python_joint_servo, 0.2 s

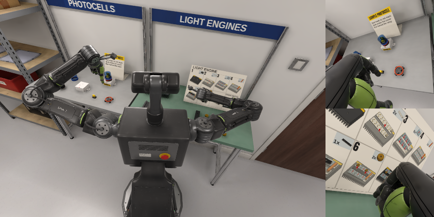R joints 92 67 -103 120 33 -89 102, 492 -372 94, 19 -17 -97, 71 -65 26, 0, tips 21 44 80, 17 47 124, 6 44 75, -10 40 66, -23 38 60. L joints 145 73 -103 121 90 -99 62, 381 331 333, -1 0 -100, -95 -32 1, 36, tips 15 -12 124, 15 -82 125, 6 -43 74, -10 -40 66, -22 -39 59. Torso joints 413. Base. Camera -397 -15 870, 71 -2 -70, 2 -100 5
right.servo_j([1.605, 1.162, -1.803, 2.101, 0.582, -1.549, 1.782])
right.gripper.move(0.000)
right.move_thumb(0.021, 0.044, 0.080)
right.move_index(0.017, 0.047, 0.124)
right.move_middle(0.006, 0.044, 0.075)
right.move_ring(-0.010, 0.040, 0.066)
right.move_little(-0.023, 0.038, 0.060)
left.servo_j([2.522, 1.271, -1.805, 2.114, 1.571, -1.736, 1.084])
left.gripper.move(0.036)
left.move_thumb(0.015, -0.012, 0.124)
left.move_index(0.015, -0.082, 0.125)
left.move_middle(0.006, -0.043, 0.074)
left.move_ring(-0.010, -0.040, 0.066)
left.move_little(-0.022, -0.039, 0.059)
torso.move(0.413)
base.move(0.000, 0.000, 0.000)

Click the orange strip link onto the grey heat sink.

right.servo_j([1.605, 1.162, -1.803, 2.103, 0.581, -1.550, 1.782])
right.move_thumb(0.022, 0.044, 0.080)
right.move_index(0.017, 0.048, 0.125)
right.move_middle(0.006, 0.043, 0.075)
left.servo_j([2.523, 1.272, -1.804, 2.116, 1.571, -1.736, 1.085])
left.move_index(0.015, -0.081, 0.125)
left.move_middle(0.006, -0.044, 0.074)
left.move_little(-0.021, -0.039, 0.060)
base.move(0.001, 0.000, -0.106)
